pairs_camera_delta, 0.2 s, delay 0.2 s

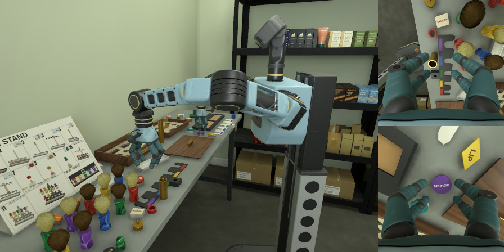R 78 10 1634, 1 95 30, 24 29 -93, 48, tips 19 -32 131, 19 32 131, -19 32 131, -19 -32 131. L -147 125 875, 2 95 31, -92 -10 38, 41, tips 19 29 131, 19 -28 131, -19 -28 131, -19 28 131. Base. Camera 553, -1 -95 -30

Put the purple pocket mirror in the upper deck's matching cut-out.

R: position x=+0 y=+0 z=+0 grip=+1 thumb thumb_x=+0 thumb_y=-1 thumb_z=-1 index index_x=+0 index_y=+0 index_z=+0 middle middle_x=+0 middle_y=+0 middle_z=+0 ring ring_x=+0 ring_y=+0 ring_z=+0 | L: position x=-33 y=+58 z=-54 rotation rx=-0.3 ry=-16.2 rz=-4.5 grip=+1 thumb thumb_x=+0 thumb_y=-1 thumb_z=+0 index index_x=+0 index_y=+0 index_z=+0 middle middle_x=+0 middle_y=+0 middle_z=+0 ring ring_x=+0 ring_y=+0 ring_z=+0 | base forward=+0 left=+0 turn_left=+0.0
